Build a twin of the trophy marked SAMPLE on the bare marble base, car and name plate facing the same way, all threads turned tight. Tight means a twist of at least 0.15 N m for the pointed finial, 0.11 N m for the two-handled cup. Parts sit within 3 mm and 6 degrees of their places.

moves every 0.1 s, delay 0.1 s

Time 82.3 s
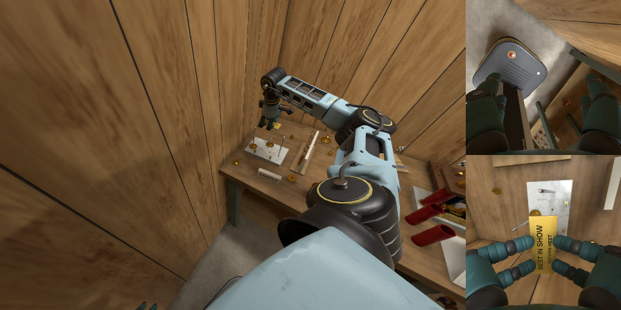C545 R542605400515596523448527419020t519482609i519518609m481518609r481482609e580562327 L436670235521592533504466594112t519566631i519434631m481434631r481566631e468612154 E458545

hold
R500496499 L500498499
R500490499e501491500 L500492499e500492500
R500482499e501482500 L500483499e500483500
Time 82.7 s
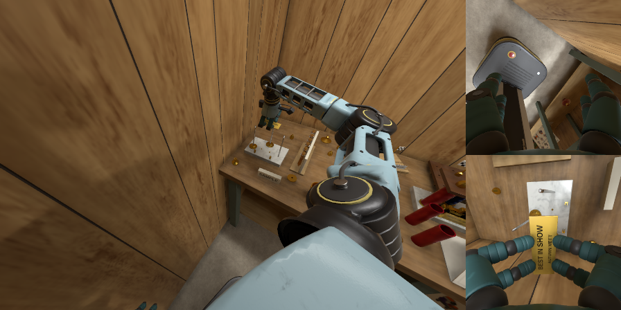C545 R542605400515596523448527419020t519482608i519518609m481518609r481482608e580562327 L436670235521592533504466594112t519566631i519434631m481434631r481566631e468612154 E458545

R500473498e501474500 L500474499e500475500
R500467498e500472500 L500467499e500472499
R500466498e500472500 L500467499e500472499
R499469499e500473500 L500470499e500473500
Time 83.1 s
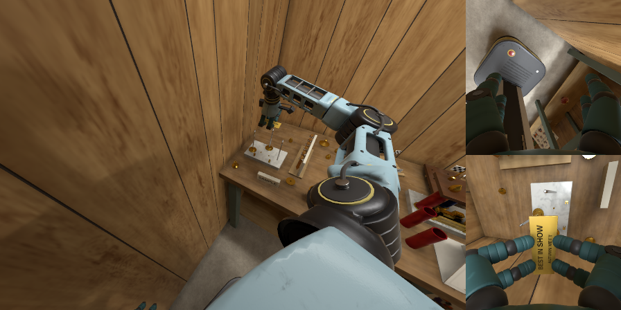C545 R542604400515596523448527419020t519482608i519518609m481518609r481482608e580563327 L436669235520592533504466594112t519566631i519434631m481434631r481566631e468613154 E458545

R500472499e500474500 L500473499e500473500
R500473499e500473500 L500474499e500473500
R500477498e501473499 L500478499e500473501
R500484498e501479499 L500486499e500479501
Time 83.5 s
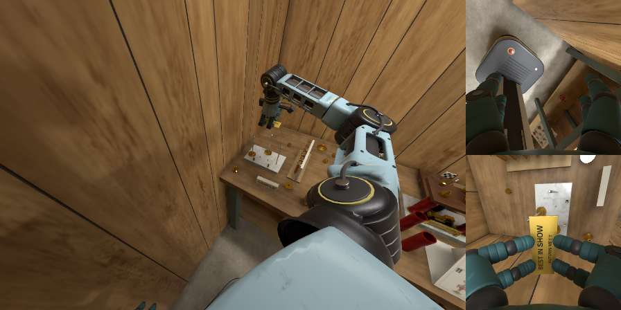C545 R542604400515596523448527419020t519482608i519519609m481518609r481482608e580563327 L436668235521592533504466594112t519566631i519434631m481434631r481566631e468613154 E458545

hold
hold
hold
hold
B499499496
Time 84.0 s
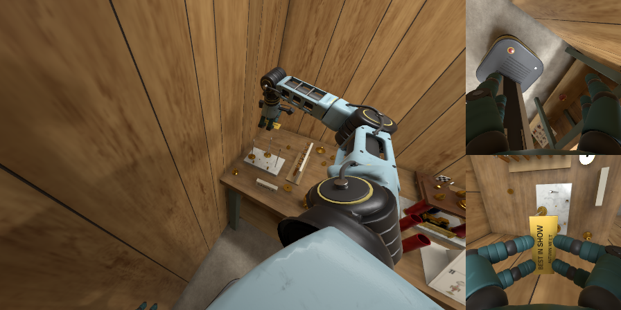C545 R542606400515596523448527419020t519482608i519519609m481519609r481482608e580562327 L436670235521592533504466594112t519566631i519434631m481434631r481566631e468612154 E458545

B497498486
B494496472
B491495458
B488493447
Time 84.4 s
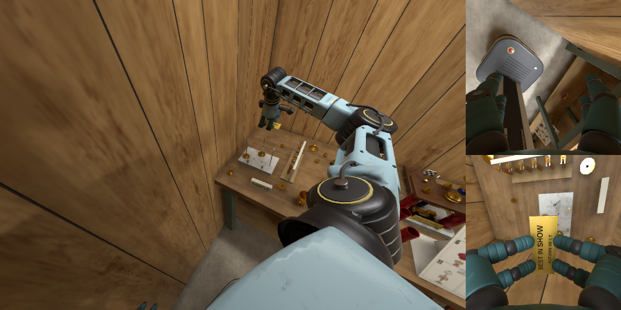C545 R543605400515596523448527419020t519482608i519519609m481519609r481482608e579562328 L437670235521592533504466594112t519566631i519434631m481434631r481566631e470612153 E458545

B485491437
B484490430
L500499499 B483490424
B482490421
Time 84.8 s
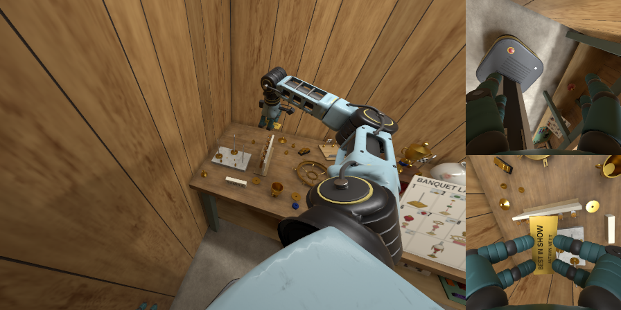C545 R543605400515596523448527419020t519482608i519519609m481519609r481482608e577561329 L436670235520592533504466594112t519566631i519434631m481434631r481566631e469612153 E458545

B481490421
B482490424
B484491428
B485492435
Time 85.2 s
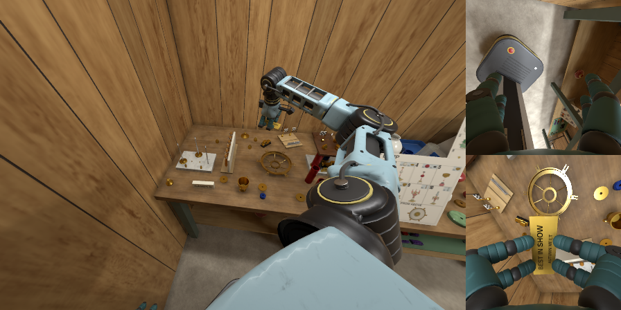C545 R542605400515596523448527419020t519482608i519519609m481519609r481482608e576562329 L436670235520592533504466594112t519566631i519434631m481434631r481566631e469612153 E458545

B487493445
B490494456
B493495468
B496497482
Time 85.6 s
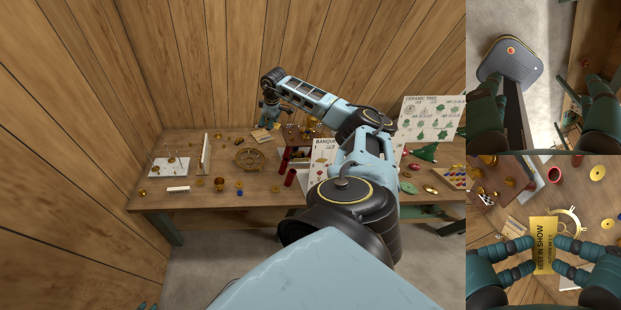C545 R542605400515596523448527419020t519482608i519519609m481519609r481482608e578562328 L436670235520592533504466594112t519566631i519434631m481434631r481566631e468612154 E458545

hold
hold
hold
hold
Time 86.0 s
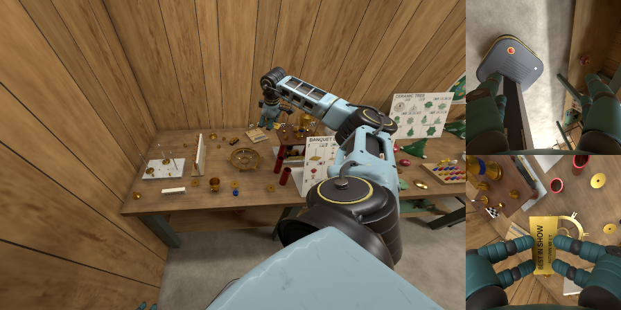C545 R542605400515596523448527419020t519482608i519519609m481519609r481482608e581562327 L436670235521592533504466594112t519566631i519434631m481434631r481566631e468612154 E458545

hold
R502499498500496500500
R503500496499490500500
R506501494498479500500
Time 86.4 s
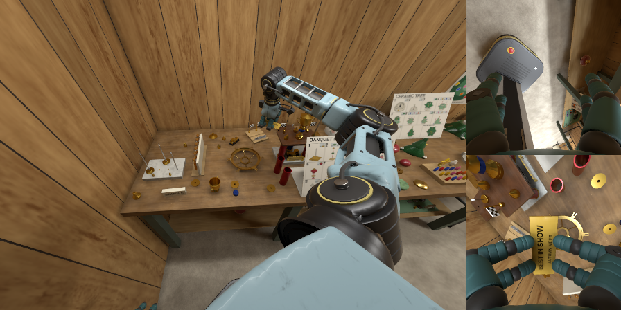C545 R543605400514596523450527418020t519482608i519519609m481519609r481482608e580562327 L436670235520592533504466594112t519566631i519434631m481434631r481566631e468612154 E458545

R509502492496469500500
R512502491495460500500
R513502490495455500500
R513503490495453500500
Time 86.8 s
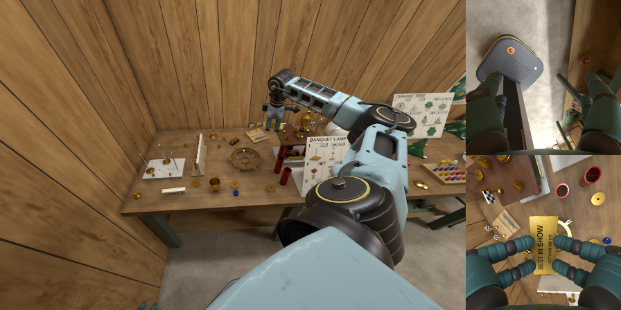C545 R545607398507597522482523404020t519482608i519519609m481519609r481482608e585558323 L436670235521592533504466594112t519566631i519434631m481434631r481566631e468612154 E458545

R513503491495453500500
R513503491494453500500
R513503491494452500500
R513503491495452499500
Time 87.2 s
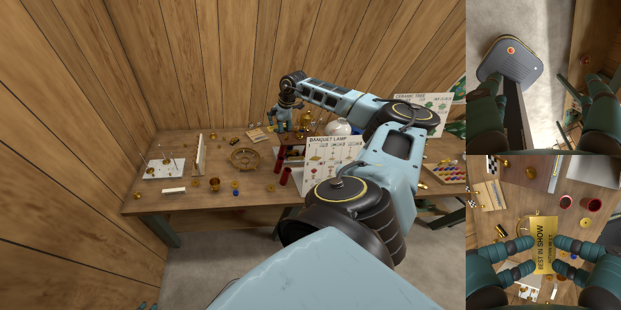C545 R549608395496599516535517408020t519482608i519519609m481519609r481482608e589554319 L436670235521592533504466594112t519566631i519434631m481434631r481566631e468612154 E458545

R513503491496452498500
R513503491497453496500
R513503490498453495500
R512504490499453495500
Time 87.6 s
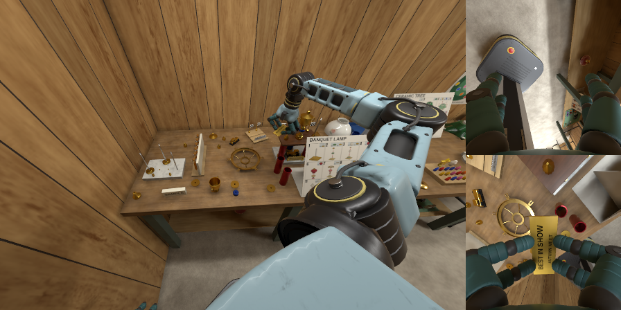C545 R554610392492599508579511440020t519482608i519519609m481519609r481482608e590552318 L436670235521592533504466594112t519566631i519434631m481434631r481566631e468612154 E458545

R512504490499452495500
R512504490498452494500
R512506490498453494500
R511517491498455494500
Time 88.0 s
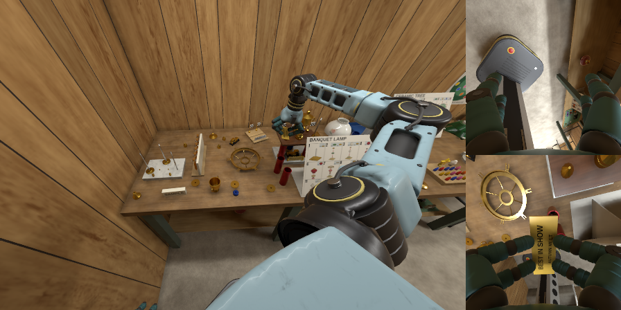C545 R558611389495600502599505490020t519482608i519519609m481519609r481482608e591551317 L436670235521592533504466594112t519566631i519434631m481434631r481566631e468612154 E458545

R510531492499460495500
R507547494499472497500
R504559496500484499500
R502564497
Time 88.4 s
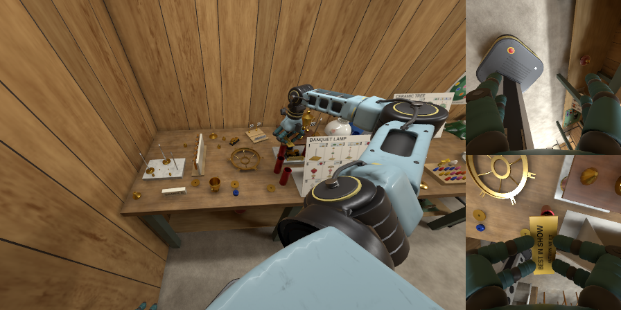C545 R561622387500600499595500532020t519482608i519519609m481519609r481482608e591552318 L436670235521592533504466594112t519566631i519434631m481434631r481566631e468612154 E458545

R500561498
R500547499
R499533499
R499517499
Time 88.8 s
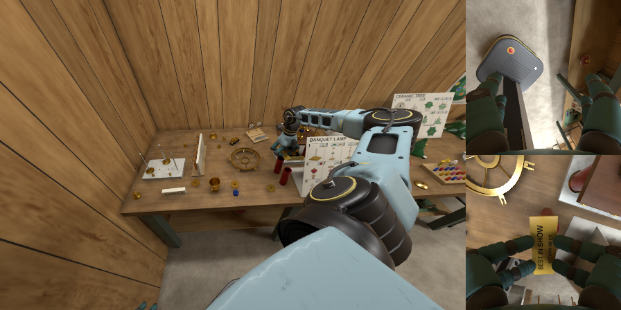C545 R562642386500600499593501536020t519482608i519519609m481519609r481482608e588557320 L436670235520592533504466594112t519566631i519434631m481434631r481566631e468612154 E458545

R500507499
hold
hold
hold
hold
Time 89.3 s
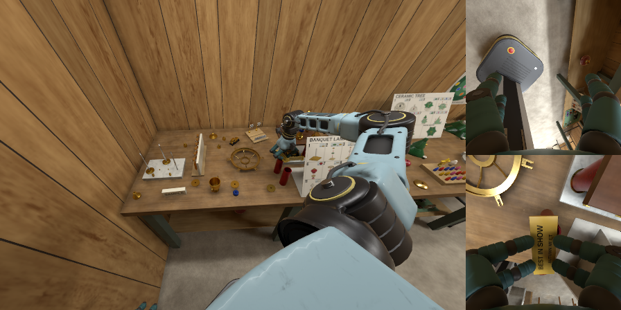C545 R562645387500600500594500535020t519482608i519519609m481519609r481482608e587559321 L436670235521592533504466594112t519566631i519434631m481434631r481566631e468612154 E458545

R497504502
R495509504
R494514505
R496515504
R498511502
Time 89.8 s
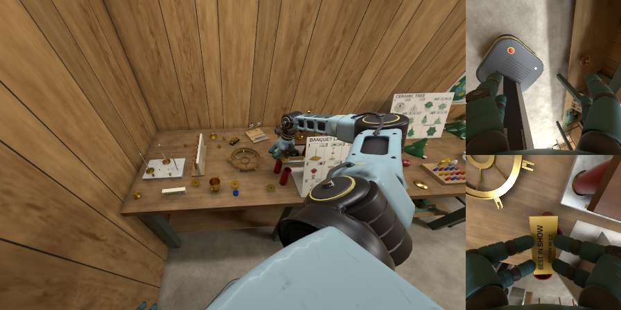C545 R561648388500600500594501535020t519482608i519519609m481519609r481482608e586562323 L436670235520592533504466594112t519566631i519434631m481434631r481566631e468612154 E458545

hold
hold
hold
hold
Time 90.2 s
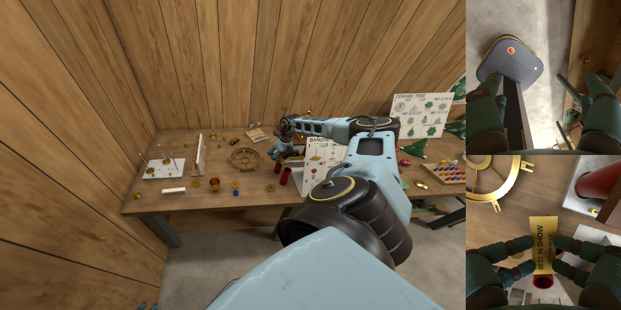C545 R560651389500600500594500535020t519482608i519519609m481519609r481482608e585564323 L436670235521592533504466594112t519566631i519434631m481434631r481566631e468612154 E458545

R500500499
R500502499t500503498i500496498r500503499
R500503499
R500504499
R499504499
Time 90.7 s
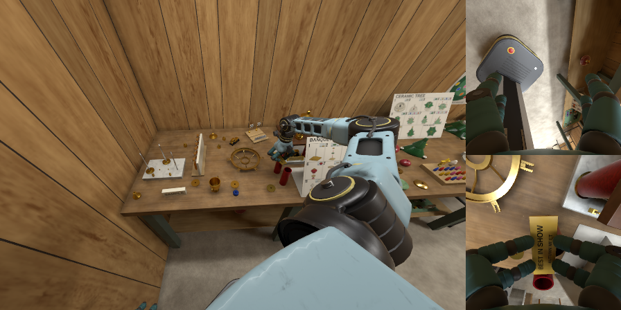C545 R560651389500600500594500535020t519482608i519519609m481519609r481482608e584564323 L436670235521592533504466594112t519566631i519434631m481434631r481566631e468612154 E458545

R499504499
hold
R500499499
hold
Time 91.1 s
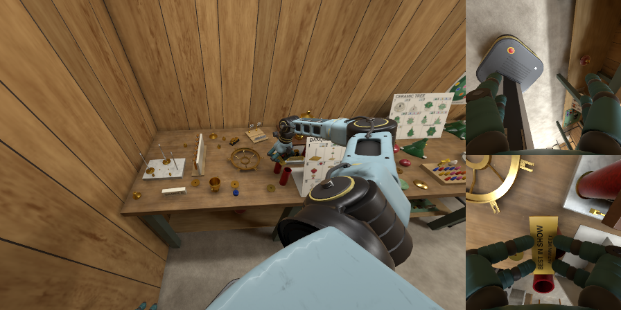C545 R560653389500600500594500535020t519482608i519519609m481519609r481482608e584565324 L436670235521592533504465594112t519566631i519434631m481434631r481566631e468612154 E458545

hold
hold
hold
hold
Rt500502499i500498499m500498499r500502499
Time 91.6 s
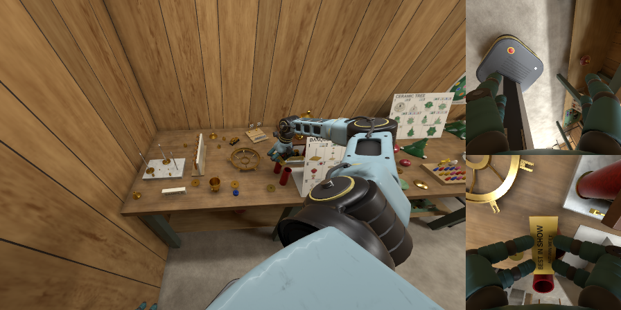C545 R560652389500600500594500535020t519482608i519519609m481519609r481482608e584565324 L436670235521592533504466594112t519566631i519434631m481434631r481566631e468612154 E458545

Rt500500501i500500499m500500499r500499500
Rt500498500i500502500m500502500r500498500
Rt500495500i500505500m500505500r500495500
R500499498
Rt500496500r500496500
